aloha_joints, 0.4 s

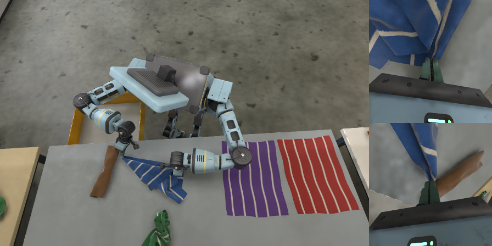R joints 126 45 -92 129 62 -98 -6, 495 -207 853, 46 -20 -86, 89 3 46, 2. L joints 123 39 -91 114 89 -89 -1, 465 149 814, -1 0 -100, -97 -23 1, 5. Torso joints 300. Base. Camera 707 327 2000, -41 -20 -89, -34 94 -5
[2.147, 0.680, -1.592, 1.993, 1.555, -1.552, -0.022, 0.04, 2.193, 0.787, -1.608, 2.253, 1.073, -1.703, -0.111, 0.02, 0.300, 0.000, 0.000, 0.000]

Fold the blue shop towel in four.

[2.146, 0.677, -1.596, 1.986, 1.547, -1.554, -0.025, 0.00, 2.193, 0.786, -1.608, 2.251, 1.074, -1.703, -0.112, 0.00, 0.300, 0.000, 0.000, 0.000]
